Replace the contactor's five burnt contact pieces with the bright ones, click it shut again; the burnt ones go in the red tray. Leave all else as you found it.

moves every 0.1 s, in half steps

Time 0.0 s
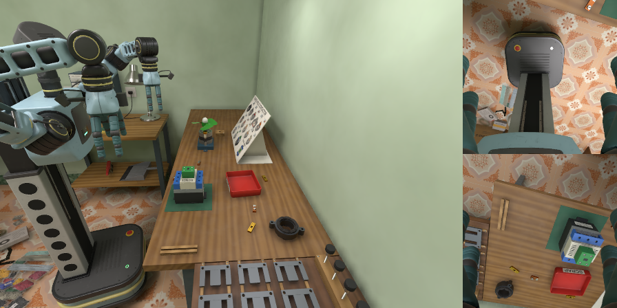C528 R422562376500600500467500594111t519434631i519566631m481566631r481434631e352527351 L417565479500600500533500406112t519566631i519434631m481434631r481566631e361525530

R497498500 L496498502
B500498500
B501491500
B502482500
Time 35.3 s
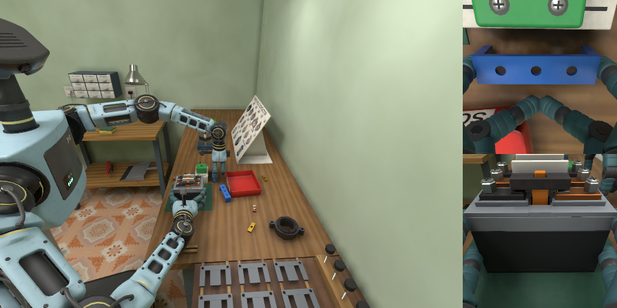C528 R459635412493514599600499508107t519439631i519563631m481562631r481439632e442604288 L486642461498600500492500600085t519548630i519446630m481494624r481506624e413567463

Rt500497501r500497501 Lt500505500i500496500m500496500r500504500
Lt500516500i500487500m500468506r500532506
R499498502 Lt500518500m500453508r500547508
Lt500510500i500493500m500456505r500544505
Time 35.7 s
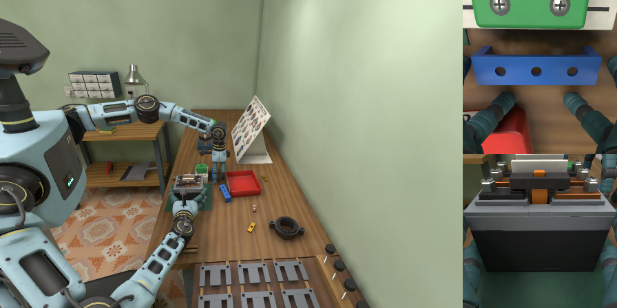C528 R460635412493514599600500508111t519435632i519565631m481564632r481436632e442604288 L486642461498600500492500600112t519565631i519434631m481461632r481539632e413567463

Lt500499500m500472501r500528501
Lt500494501i500502501m500486499r500514499
Rr500501500 Li500505500
Rt500501500 L497494500i500506500
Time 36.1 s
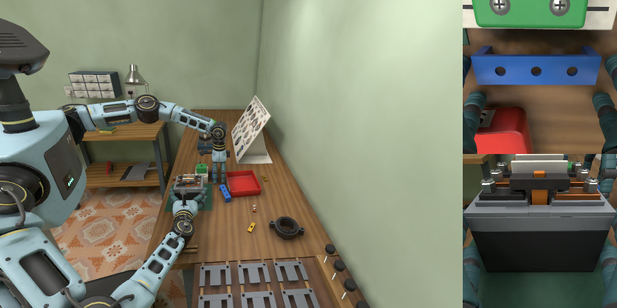C528 R460635412493514599600499508111t519435632i519565631m481564632r481436632e442604288 L486642461498600500492500600108t519561631i519437631m481441632r481558631e413567463

R497500498 L497486500r500502500
R500498487 L497474500i500502500
R500496470 L496464499
R504492445 L497450498
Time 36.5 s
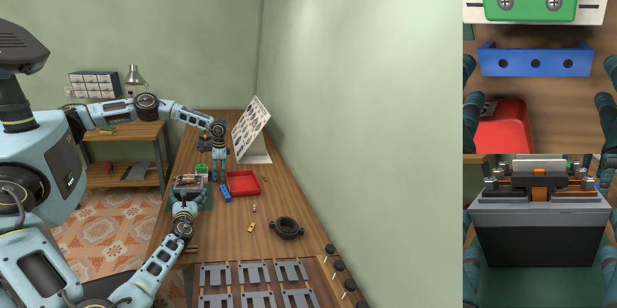C528 R460635409493514599600500507111t519436632i519565631m481564632r481437632e442603286 L486638461499600500492500600105t519561631i519440631m481441632r481560631e413565464

R504488425t500499499r500499499 L494436495500502500500
R502480428502498497500t500498500i500501500m500501500r500498499 L491412488500508500500
R494470445504494491500t500498500m500502500 L486392479500516500500
R478446466510482477500t500499500 L475390461500532500500
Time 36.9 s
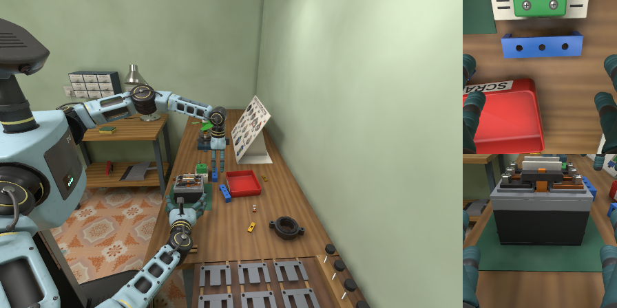C528 R460631398492513599600497509111t519434631i519566631m481565632r481435632e438598278 L485624459499600500498500600105t519560631i519440631m481441632r481560631e411558465

R460420477516470462500 L464404442500550500500
R441394475518456446500 L454430422500572500500
R424378468518444433500 L447452407500588500500
R418378453512434424500r500499500 L442468401499598502500
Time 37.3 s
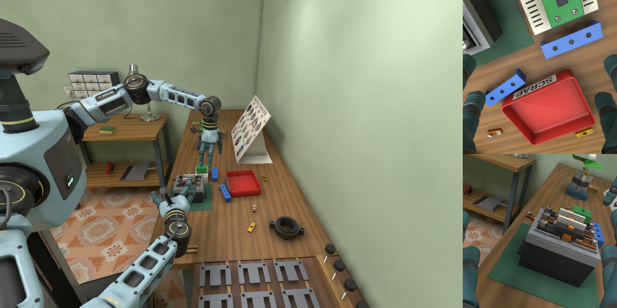C528 R452616394474509596591470527111t519434631i519566631m481566632r481435631e437591273 L479612448500600501531499595105t519560631i519440631m481441632r481560631e406548468

R418386440505428418500 L441476400499604502500e487472500
R432406424493428417500 L442478401497606500500
R451420412481430415500 L442480401497606500500
R482432401469434416500 L442482398497604500500
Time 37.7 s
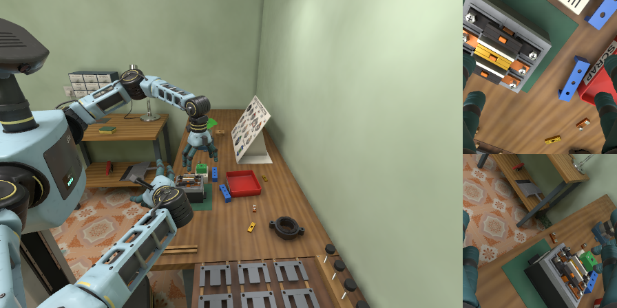C528 R439598380445534576544434561111t519434631i519566631m481566632r481434631e436580269 L469608429500600500584500554105t519560631i519440631m481441631r481560631e404543468

R513438394457440415500 L442486398500598500500
R548438388447452417500 L449500408500580500500
R572434386442462421500 L457516425497560500500
R589426389440476430500 L471528453497536500500
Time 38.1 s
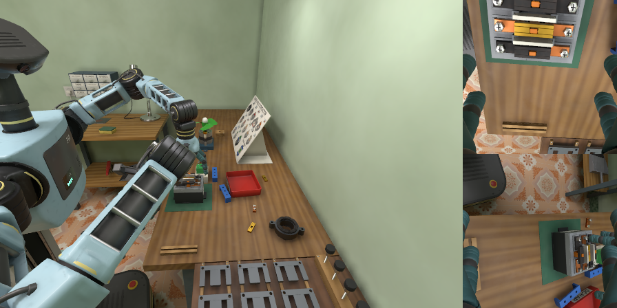C528 R447589360455577545494447584111t519434631i519566631m481566632r481434631e438572270 L461608414500600500599499512105t519560631i519440631m481441631r481560631e405542465

R599420397441486435500 L482532474
R600412405444496442500e528440536 L492522491
R596408410447504447500e513420530
R585410419454508455500e491398518
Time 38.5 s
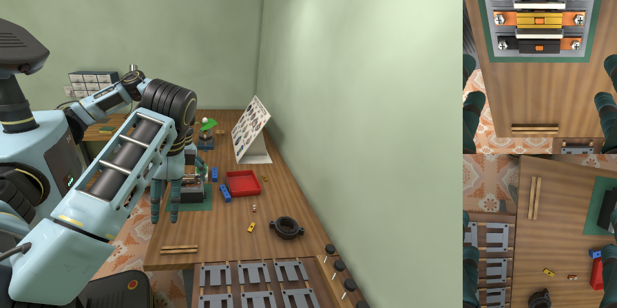C528 R464576344483597517480480596111t519434631i519566631m481566632r481434631e442562276 L460612412500600500600500507105t519560631i519440631m481441631r481560631e406544465

R572418429462512461500e473392509 L496500502500500500500
R553436447472510471500e470408507
R535454464480508480500e475434506
R517474481488506489500e486464505
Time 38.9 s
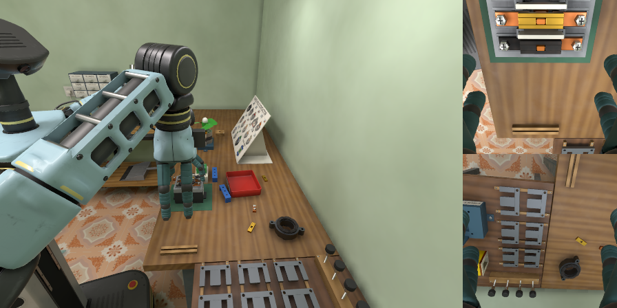C528 R473566334498600502483498599111t519434631i519566631m481566632r481434631e438547277 L459612412500600500600500507105t519560631i519440631m481441631r481560631e406544465

hold
hold
hold
R499498502498500499500 L497498500
hold
